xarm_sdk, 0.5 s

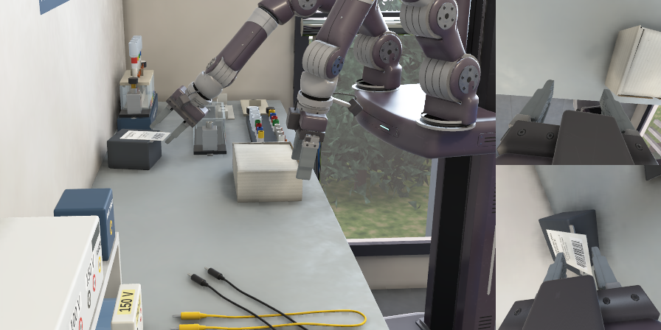R 652 -184 89, 64 -28 -71, -66 28 -70, 44. L 424 259 125, 12 -16 -98, -20 -97 14, 79. Base. Camera 864 1553 575, -23 -92 -32, -97 24 0
right.set_servo_cartesian([652.1, -183.8, 89.0, -135.4, -0.5, -113.4])
right.set_gripper_position(398)
left.set_servo_cartesian([424.0, 259.4, 124.6, 172.0, -8.5, -10.4])
left.set_gripper_position(715)
base.move(0.0, 0.0, 0.0)

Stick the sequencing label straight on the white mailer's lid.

right.set_servo_cartesian([658.7, -186.8, 98.4, -135.1, -0.3, -113.3])
left.set_servo_cartesian([423.4, 259.4, 124.8, 172.0, -8.5, -10.4])
